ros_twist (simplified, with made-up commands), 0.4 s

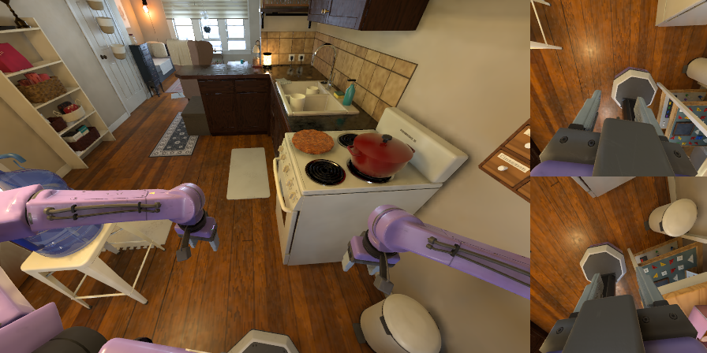R 353 -226 133, -1 -1 -100, 0 -100 1, 59. L 359 231 132, 0 0 -100, -1 -100 0, 60. Base. Camera 131 11 664, 72 10 -69, 13 -99 0

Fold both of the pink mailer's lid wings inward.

right_twist: {linear: {x: 0.000, y: 0.000, z: 0.000}, angular: {x: 0.00, y: 0.00, z: 0.00}}
right_gripper: {position: 0.059}
left_twist: {linear: {x: 0.000, y: 0.000, z: 0.000}, angular: {x: 0.00, y: 0.00, z: 0.00}}
left_gripper: {position: 0.060}
cmd_vel: {linear: {x: 0.000, y: 0.000}, angular: {z: -0.462}}
